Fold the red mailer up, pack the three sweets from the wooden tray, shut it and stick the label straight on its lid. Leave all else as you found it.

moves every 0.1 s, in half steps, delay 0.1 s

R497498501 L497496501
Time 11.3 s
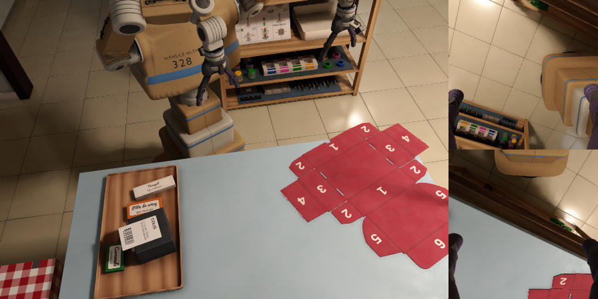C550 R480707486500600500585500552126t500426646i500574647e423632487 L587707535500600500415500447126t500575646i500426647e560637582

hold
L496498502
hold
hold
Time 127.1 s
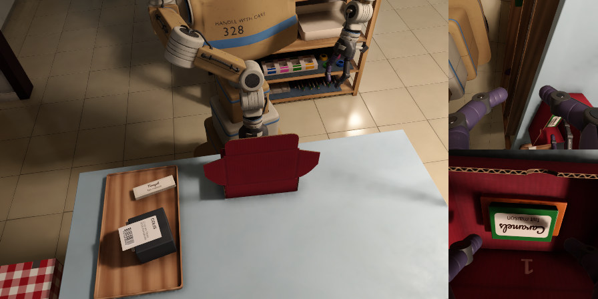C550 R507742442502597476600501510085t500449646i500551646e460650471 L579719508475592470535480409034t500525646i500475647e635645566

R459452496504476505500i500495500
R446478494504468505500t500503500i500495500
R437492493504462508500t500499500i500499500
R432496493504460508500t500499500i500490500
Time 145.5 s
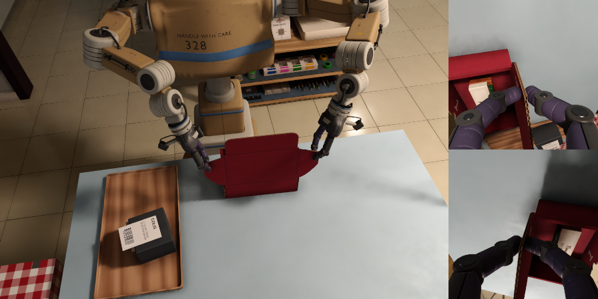C550 R472717418535592483492521597000t500493646i500508646e406644466 L551717425467592478508479402000t500508646i500492647e591645493

hold
Lt500479488
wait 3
R496496502501502498500 L499496502500496500500
R498496503507514497500 L498496503506484502500
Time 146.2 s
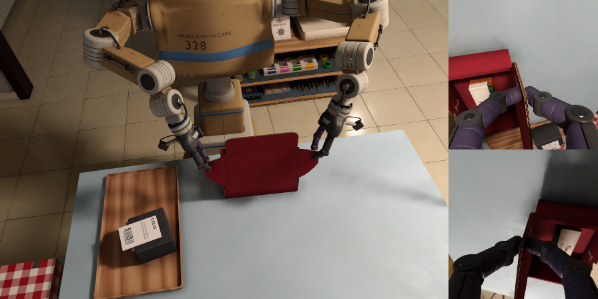C550 R472717418536592483492521598000t500494645i500507646e406644466 L551717425467592478508479402000t500506645i500493646e591645493

R497498505512528496500 L498496506513472506500
R498498506516534494500 L498498506514466507500
R498498506516534494500 L498498506514464507500
R497498505516534494500 L497496505514466507500
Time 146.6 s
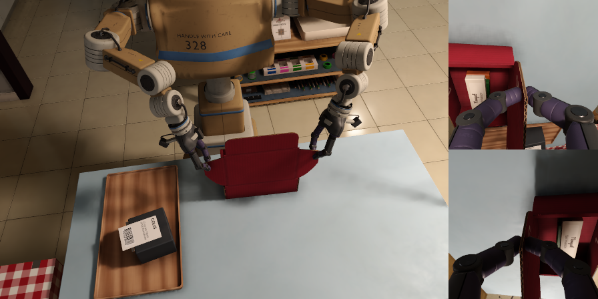C550 R472717418535592485513511599000t500494645i500507646e406645466 L551717425468592479529489405000t500506645i500493646e590646492

R497496508516536494500 L495496507514466507500
R498496511513538495500 L496496509513464506500
R499496512511538498500 L495496511511462505500
R498498513510538500500 L494496513509462504500
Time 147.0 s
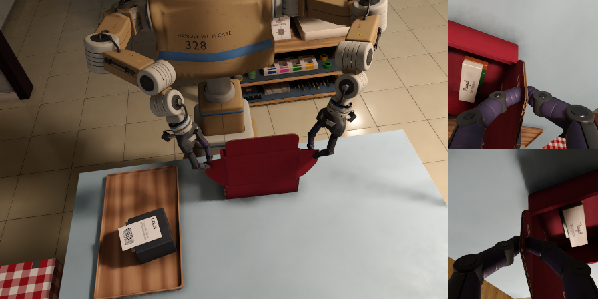C550 R472717420535593486538500592000t500494645i500507646e406647466 L551717426468593480553500415000t500506645i500493646e590647492

R500498514509538497500 L494498513509462504500
R498496513509538497500 L494496513509460504500
R499496512508538498500 L494496513509462504500
R501496516508540498500e512496501 L491496516508460503500
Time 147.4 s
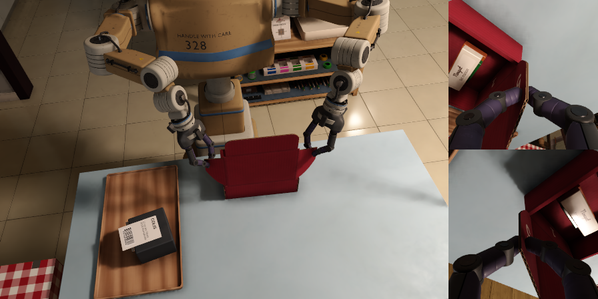C550 R472717422531593483562493578000t500494645i500508646e406648465 L550717428472593478574507433000t500507645i500493646e592648493

R504496519507538497500e511486502 L490496518506460502500
R507496525503540499500 L484496523502460501500e504492505
R512496528500540500500e513492502 L480496525499462502500e504486508
R517496528499540497500e519490504 L476496525501460503500
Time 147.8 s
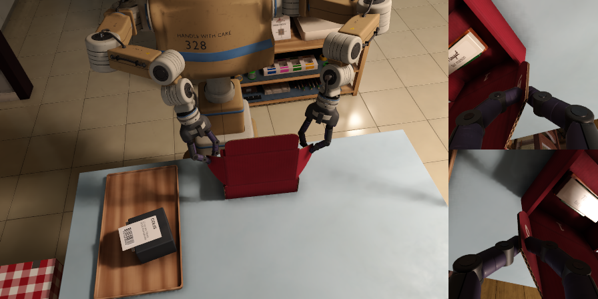C550 R474717425526594478582491557000t500494645i500508646e408646466 L548717431478594474590509457000t500507645i500493646e593648494

R519496525501540496500e528486505 L471496521502460504500
R521496522503540495500e534484507 L469496517504460505500e483490489
R525496520505540493500e537488506 L468496515503460507500e479484488
R528496516503540492500e540490508 L469496510503460507500
